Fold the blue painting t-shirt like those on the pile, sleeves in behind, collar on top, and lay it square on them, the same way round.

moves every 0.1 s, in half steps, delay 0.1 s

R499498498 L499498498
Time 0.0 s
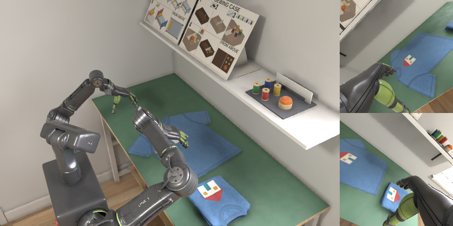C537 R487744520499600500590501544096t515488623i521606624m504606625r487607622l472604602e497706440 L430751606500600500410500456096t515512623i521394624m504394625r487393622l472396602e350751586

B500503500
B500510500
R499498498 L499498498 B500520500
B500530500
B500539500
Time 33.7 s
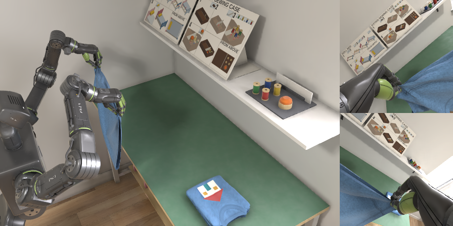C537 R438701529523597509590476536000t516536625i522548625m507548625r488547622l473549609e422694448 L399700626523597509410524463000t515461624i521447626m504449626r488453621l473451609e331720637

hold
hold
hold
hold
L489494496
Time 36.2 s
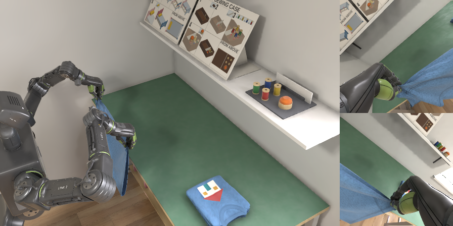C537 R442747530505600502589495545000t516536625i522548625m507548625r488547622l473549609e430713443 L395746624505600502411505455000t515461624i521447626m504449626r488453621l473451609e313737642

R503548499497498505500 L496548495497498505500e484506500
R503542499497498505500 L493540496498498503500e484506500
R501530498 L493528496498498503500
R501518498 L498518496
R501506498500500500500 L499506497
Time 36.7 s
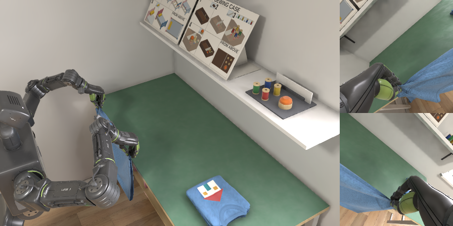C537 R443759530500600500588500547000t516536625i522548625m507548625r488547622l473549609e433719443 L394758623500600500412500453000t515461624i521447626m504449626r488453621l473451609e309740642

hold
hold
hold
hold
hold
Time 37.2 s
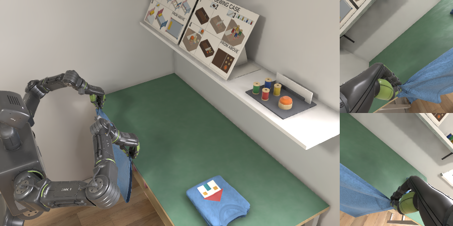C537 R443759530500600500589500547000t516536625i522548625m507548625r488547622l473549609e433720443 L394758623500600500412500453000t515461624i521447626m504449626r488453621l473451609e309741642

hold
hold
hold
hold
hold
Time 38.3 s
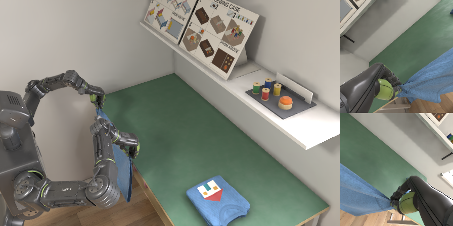C537 R443759530500600500589500547000t516536625i522548625m507548625r488547622l473549609e433720443 L394758623500600500412500453000t515461624i521447626m504449626r488453621l473451609e309741642

hold
hold
hold
hold
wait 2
B505500500
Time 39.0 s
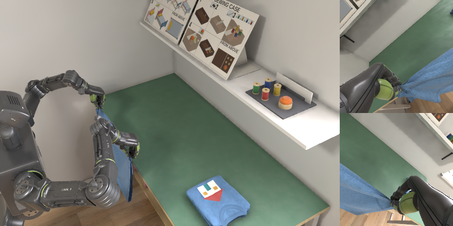C537 R443759530500600500589500547000t516536625i522548625m507548625r488547622l473549609e433720443 L394758623500600500412500453000t515461624i521447626m504449626r488453621l473451609e309741642

B515500500
B528500500
R508502502499500502500 B540500500
B548500500
B553500500
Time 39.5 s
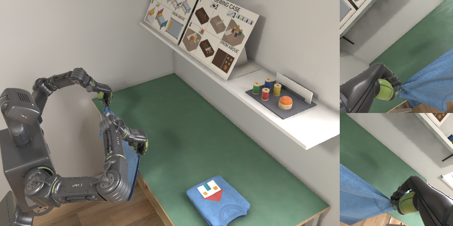C537 R455759536500600500589500546000t516536625i522548625m507548625r488547622l473549609e443720448 L405758629500600500412500453000t515461624i521447626m504449626r488453621l473451609e319741647

B555500500
B554500500
R498498496 B550500500
B543500500
B533500500
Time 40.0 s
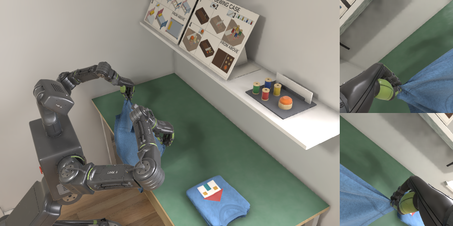C537 R481760549500600500589500547000t516536625i522548625m507548625r488547622l473549609e469720460 L432759642500600499412500453000t515461624i521447626m504449626r488453621l473451609e345741660

B521500500
B509500500
hold
hold
hold
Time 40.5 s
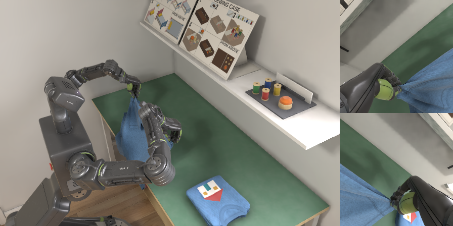C537 R487759552500600500589500547000t516536625i522548625m507548625r488547622l473549609e478719465 L438758645500600500412500453000t515461624i521447626m504449626r488453621l473451609e354741664

hold
hold
hold
hold
hold
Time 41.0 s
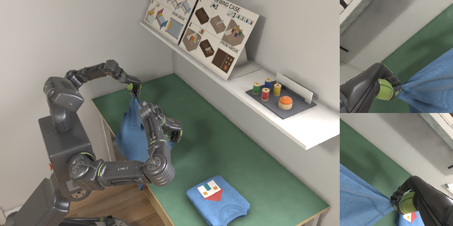C537 R488760552500600500589500546000t516536625i522548625m507548625r488547622l473549609e478720465 L439758645500600499412500453000t515461624i521447626m504449626r488453621l473451609e354741664

R517512506499500502500 L516512508
R536526514 L535526516501500503500
R543534519498500503500 L543532519500500504500
R543532519 L543532519498500503500
R541530518499500502500 L539530516498500503500
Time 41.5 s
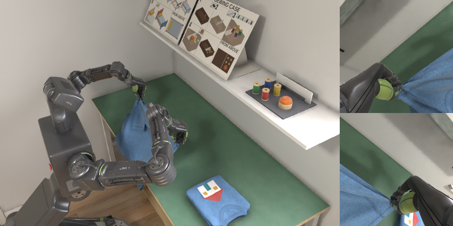C537 R495765556498600499589503546000t516536625i522548625m507548625r488547622l473549609e480723467 L446764648498600499412498453000t515461624i521447626m504449626r488453621l473451609e358742664

R538528518499498502500 L539528516
R538530518498500503500 L539528516499500502500
R539530516 L538530518
R541530518501500503500e505510522 L540532519501500503500
R541530518501500503500 L541530518500500504500
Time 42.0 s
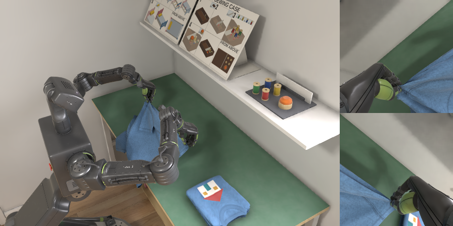C537 R506774561495600497588506546000t516536625i522548625m507548625r488547622l473549609e482728473 L457773654495600497412494453000t515461624i521447626m504449626r488453621l473451609e366746664

R541528518499500502500 L539530516
R539530516499500502500 L539530516499500502500
R538530518499500502500 L538528518499500502500
R541530518498500503500 L538528518499500502500e536504491
R540530519 L541530518498500503500
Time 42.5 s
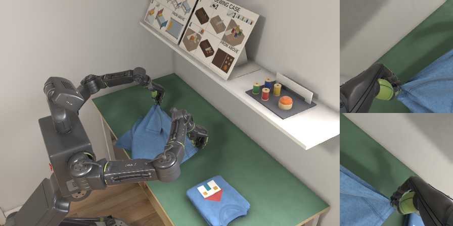C537 R517783567492600496588509547000t516536625i522548625m507548625r488547622l473549609e484732480 L468782659492600496412491454000t515461624i521447626m504449626r488453621l473451609e376749662

R539530516499500502500 L541530518
R541530518499500502500 L539530516499500502500
R538530518499500502500 L538528518499500502500
R535526516499500502500 L535526516501498503500
R529522513499500502500 L529522513501498503500
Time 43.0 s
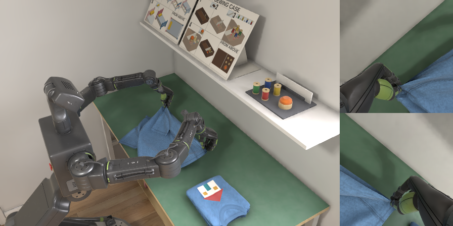C537 R528792572489599494588513547000t516536625i522548625m507548625r488547622l473549609e484737490 L479791665489599494412487454000t515461624i521447626m504449626r488453621l473451609e387751658

R521514508 L521514508
R511508504 L511506504500500500500
R504500500500500500500 L504500500
hold
hold
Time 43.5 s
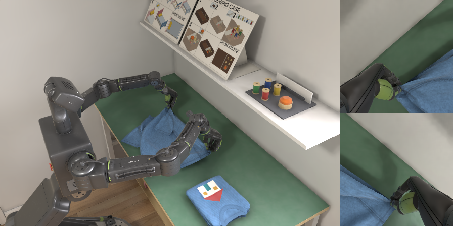C537 R533795574488599493587514547000t516536625i522548625m507548625r488547622l473549609e484740496 L484794667488599494413486453000t515461624i521447626m504449626r488453621l473451609e392752655

hold
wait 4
R504510500499500502500 L504508500499500502500
R510522503498500503500 L510520503498500503500
R513526505500500504500 L513528505498500503500
R513526505498500503500 L513526505498500503500
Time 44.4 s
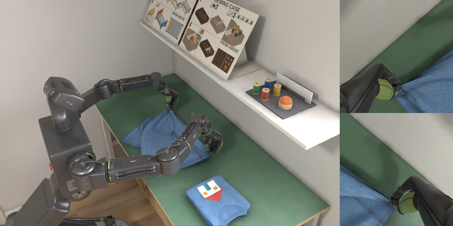C537 R534799575486599492587516546000t516536625i522548625m507548625r488547622l473549609e484742498 L485798667486599493413484454000t515461624i521447626m504449626r488453621l473451609e394753654

R512524503498500503500 L511524504498500503500
R510524503498500503500 L511522504498500503500
R511522502 L509520505500500504500
R510518503499500502500 L508518502
R506512501 L506512501
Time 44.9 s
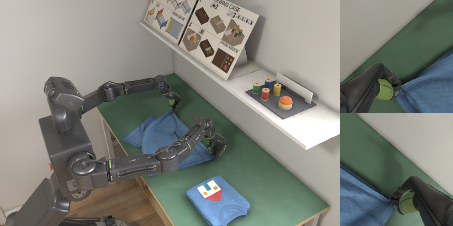C537 R538806576483598491587520546000t516536625i522548625m507548625r488547622l473549609e482746505 L488805669482598491414480454000t515461624i521447626m504449626r488453621l473451609e400755651

R503506499499500502500 L503506502500500500500
hold
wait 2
R499498497
hold
Rt504537481 L499498497499500502500t505464481
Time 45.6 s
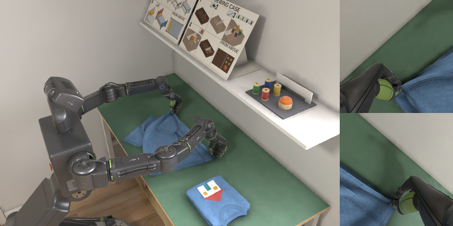C537 R539807576482598490586521546000t516536625i522548625m507548625r488547622l473549609e482747507 L489806670482598491414480454000t515461624i521447626m504449626r488453621l473451609e402756649

Rt503529487i498488494m497495496r499505500l498505501 Lt504473487i499515493m501505496r499495501l498496501
R501496498501500498500t500506497i499507500m498509500r499514501l497514501 L501496498501500498500t502496497i500497499m500490500r499483502l497486501
R503496499t499485500i500522501m499520501r499522500l500522501 L502496501t500516500i500483500m500478500r500475501l499474500
R503496499t500479501i501524500m500525501r500522500l501522499 L502496501t500522500i499479499r500481500l501479500
R502498501501500498500t500478501i501520500r501514499l501513499 L503496499t499524501i500480499m500486499r501491499l502488499
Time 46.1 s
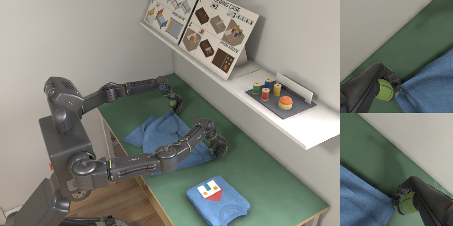C537 R539807577482598490586520546004t515537623i520556625m505556625r487560623l470562611e482747508 L490806670482598491414480454005t516461623i521443626m504440625r487438623l470438611e402756649

R503498499t500491500m499510500r501508499l501507499 L503496499501500498500t500511500i500491499m500493499r501494499l502494499
R503496499i500503500l501504499 L503496499t500503500m500497500
R501496498501500498500t500501500r500502500 L503496499501500498500r500496500
R500496500 L503496499
R503498499 L503496499501500498500
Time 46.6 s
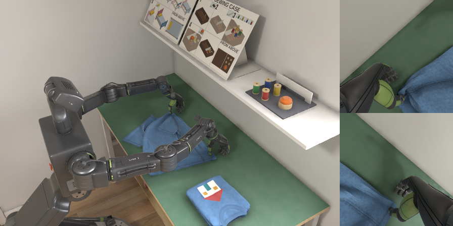C537 R540807577483598491587519546042t515518624i521575625m504575626r487575621l473577609e481748509 L491806671483598491413481454043t515482624i521424625m504425625r488425622l473423609e403756648

R503498499501500498500 L503496499
R500498500 L503496499501500498500
R501494498501500498500 L501492498
R501488498502500497500e499490497 L500488500502500497500
R500478496503500495500 L497480501503500495500
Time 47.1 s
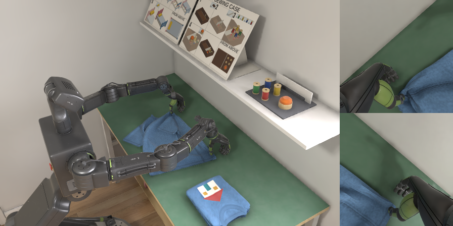C537 R541807578484598491587518546042t515518625i521575626m504575626r487576622l473578609e481748509 L492806671484598492413482454042t515482624i521424625m504425625r488424622l473423609e404756648

R497470493504500493500 L496470500504500493500e487488511
R496464491505500491500 L493462500505500491500e482484515
R495458492506500490500 L493458500506500490500
R498456492506500490500 L493458500504500489500
R498458492505500491500 L493458500504500489500
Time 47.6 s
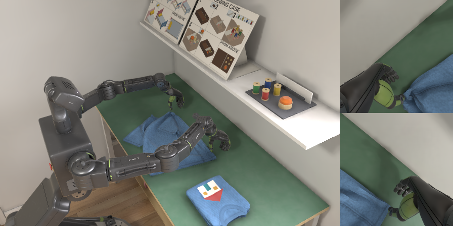C537 R542799577492600495588509547042t515518625i521575626m504575626r487576622l473578609e483742502 L491798672491600496412490453042t515482624i521424625m504425625r488424622l473423609e398753652

R498462492505500491500 L493460500505500491500
R497466493505500491500 L494464499504500493500
R497474493 L496474500503500495500
R498482496502500497500 L496484500502500497500
hold
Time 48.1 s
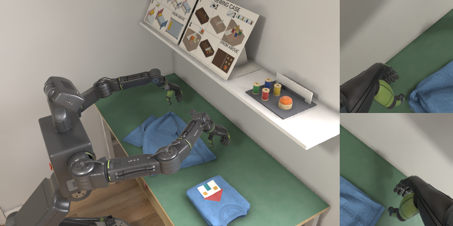C537 R542790576499600500588501547042t515518625i521575626m504575626r487576622l473578609e484738496 L490789673499600500412499453042t515482624i521424625m504425625r488424622l473423609e394751655

L499496497
hold
hold
R484506495t500501500m500499500r500499500l500499500 L488504474500498500500t500497500i500503500m500502500r500503500l500502500
R474512493500502500500i500499500 L479512450500496500500t500496500i500501500m500501500
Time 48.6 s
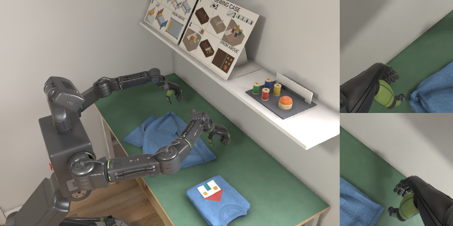C537 R541789576500600500588500547042t515518625i521575626m504575626r487576622l473578609e484738496 L490788672500600500412500453042t515482624i521425625m504425625r488424622l473423609e393751655

R470516491 L475516441500494500500t501487498i500505499m500503499
R469516493i500499500 L477514442500494500500t500496500i500501500m500501500
R469518493500502500500 L476516443500494500500t501490498i500505499m500504499
R469518493e500500488 L477516442500494500500t499506501i500499501m500500501e492508502
R470516491 L477516442500494500500e495506501
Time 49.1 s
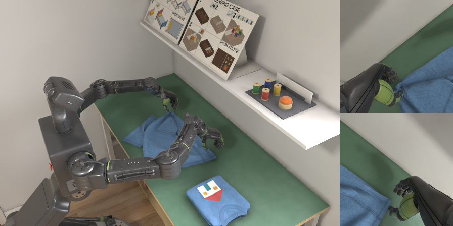C537 R533794574500600500589500545040t515519625i521574625m504574626r487575622l473577609e484739491 L484793657500600501414500448027t516472623i521430624m504429625r488427622l473425609e388754657

R471514494 L477516442500494500500e497506501
R469518493500502500500 L477516442500494500500
R469518493 L476514443500494500500
R473514495502502501500 L480512448500494500500
R477512496 L483512455499496502500
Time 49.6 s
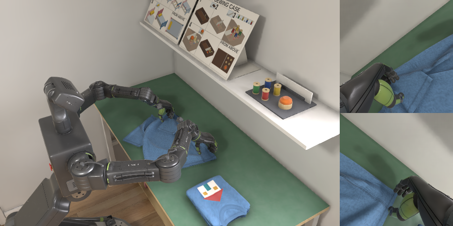C537 R525799573501600500590499544040t515519625i521574625m504574626r487575622l473577609e485740487 L478798642501600501418501443036t515479624i521427625m504428626r488427622l473425609e386756657

R484508495 L486508468499498502500
R490504497 L491504480
R494500499
hold
hold
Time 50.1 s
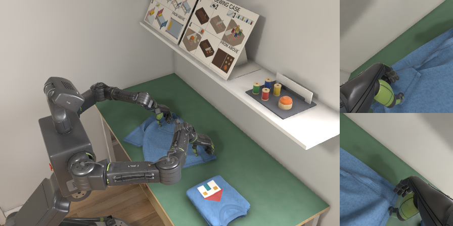C537 R522801572500600501590499544040t515519625i521574625m504574626r487575622l473577609e485741486 L476800636500600500419500442036t515479624i521427625m504428626r488427622l473425609e387758657

hold
R499506497 L496506500500502500500
R498516496 L493514503500504500500
R498520496 L492518505500506500500
R497518498 L492518505500506500500
R497518498e501502505 L491518504500506500500
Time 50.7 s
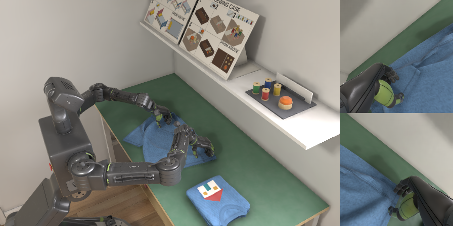C537 R522805572500600500590500544040t515519625i521574625m504574626r487575622l473577609e485743486 L474803637500600500417500444036t515479624i521427625m504428626r488427622l473425609e386759657

R497518498e499506506 L491518504500506500500
R498516499500500500500e500510504 L492516505
R498514496 L493512503500504500500
R499508497 L496508502
R499504497 L497504501
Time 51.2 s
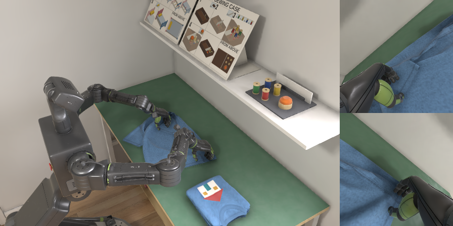C537 R522810572500600500590500544040t515519625i521574625m504574626r487575622l473577609e485745486 L473808638500600500414500448036t515479624i521427625m504428626r488427622l473425609e382761658

R498502499
Lm500500499
L498500499
hold
Rt500504500i500496500m500496500r500496500l500496500 Lt500497500i500504500m500503500r500504500l500503500
Rt500505500i500495500m500494500r500495500l500494500 Lt500496500i500505500m500504500r500505500l500504500
Rt500505500i500495500r500495500 Lt500496500i500505500r500505500l500504500
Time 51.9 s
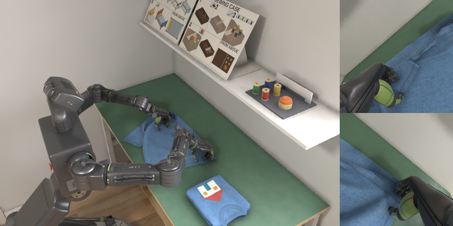C537 R522810572500600500590500544037t515520625i521572626m504573626r487573622l473575609e485745486 L473808638500600500414500448034t515478624i521429625m504429625r488429622l473426609e382761658

Rt500506500i500494500m500494500r500495500l500495500 Lt500496500i500506500m500504500r500505500l500504500
Ri500494500m500494500r500495500l500495500 Lt500496500i500506500m500504500r500505500l500505500
Rt500506500i500494500m500494500r500495500l500495500 Li500506499m500504500r500506500l500505500
Rt500506500i500494500m500494500r500495500l500495500 Lt500496500i500507499m500504500r500506500l500505500
Rt500507500i500494500m500494500r500495500l500495500 Lt500496500i500506500m500504500r500506500l500505500
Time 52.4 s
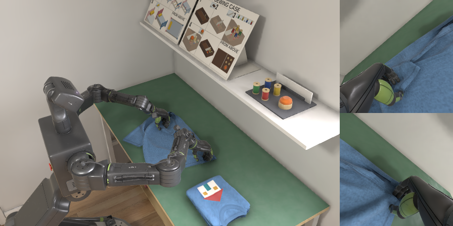C537 R522810572500600500590500544023t515526625i521564626m504564626r487565622l472567609e485745486 L473808638500600500414500448023t515473624i521436625m504435625r488438622l473433609e382761658

Rt500507499i500494499m500494499r500495500l500496500 Lt500495500m500504500r500506500l500505500
Rt500508499i500494499m500494499r500495500l500496500 Lt500495500i500505500m500504500r500506500l500505500
Rt500507500i500494500m500494500r500495500l500496500 Lt500495500i500506499m500504500r500506500l500506500
Rm500495500r500495500l500496500 Lt500495500i500507499m500504500r500506500l500506500
Rt500507499i500495500m500495500r500495500l500495500 Lt500494500i500506500m500504500r500506500l500506500
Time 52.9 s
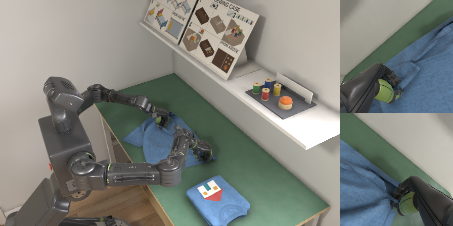C537 R522810572500600500590500544007t515533625i521555626m504555626r487557622l472560609e485745486 L473808638500600500414500448011t515468625i521444625m504441625r487447622l472442609e382761658

Rt500509499i500494500m500494500r500495500l500495500 Lt500494500i500505500m500505500r500506499l500506500
Rt500509499i500494499m500495500r500495500l500495500 Lt500493499i500506499m500505500l500506500
Ri500495499m500495500r500495500l500495500 Lt500492499i500507498m500505500l500505500
Rt501515495i499492497m500495497r500495500l500494500 Lt500492499m500505500
Rt503529488i498485494m501491495 Lt500497499m500506500
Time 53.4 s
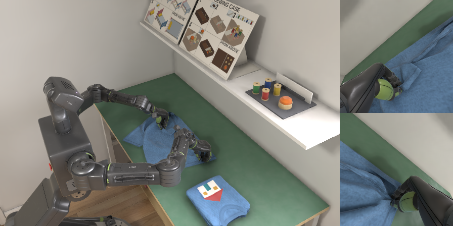C537 R522810572500600500590500544000t515537626i522551626m504550627r487550622l472552609e485745486 L473808638500600500414500448001t515464625i522449626m504447626r487453621l472450610e382761658

Rt505541479i497478490m502488493 Li499501500m500506500
Lt501485496i499507498m500503498
Rt505540479i497478489m502488494 Lt503471488i498513494m501506495
Ri497478489 Lt505460480i498520490m501509493
Lt505460479i497522489
